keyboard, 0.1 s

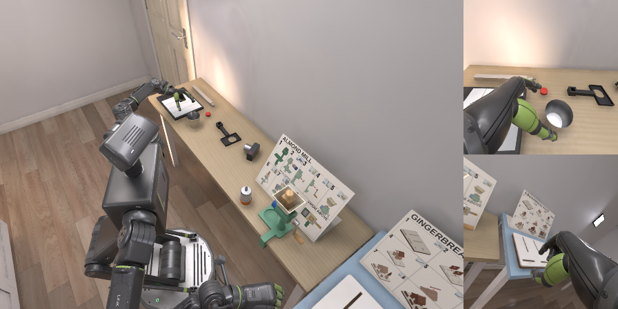R 125 922 229, 47 88 3, 88 -47 7, 22, tips 15 21 124, 15 73 126, 6 43 74, -10 41 66, -22 39 60. L -282 1032 1331, 49 76 -42, -64 -1 -77, 96, tips 15 9 124, 24 -103 125, 6 -103 125, -10 -40 66, -22 -39 59. Base. Camera 1166, 0 75 67, 100 0 0

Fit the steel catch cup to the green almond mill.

L> d1 f1 s1
